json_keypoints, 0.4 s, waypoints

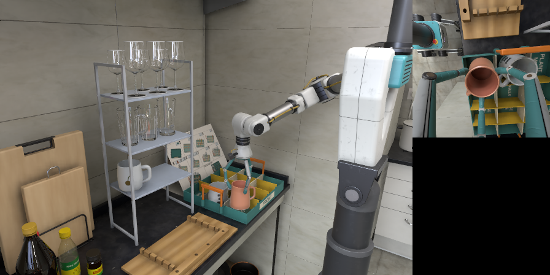R 493 -196 134, 0 0 -100, 85 -52 0, 74, tips 0 -41 198, 38 23 199, -38 23 199. Base. Camera -143 823 746, 60 -74 -31, -77 -63 1
{"arm": {"points": [493.2, -196.3, 254.2, 453.4, -171.9, 134.2, 533.3, -221.0, 134.3], "thumb": [0.0, -40.9, 198.3], "index": [37.7, 23.1, 199.2], "middle": [-38.2, 23.4, 199.2]}, "base": [0.0, 0.0, 0.000]}

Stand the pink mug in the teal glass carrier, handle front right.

{"arm": {"points": [492.9, -196.8, 222.5, 459.8, -176.0, 102.4, 526.7, -217.8, 102.6], "thumb": [0.0, -13.2, 192.3], "index": [-3.1, 1.8, 186.4], "middle": [2.6, 1.1, 186.3]}, "base": [0.2, 0.1, 0.000]}
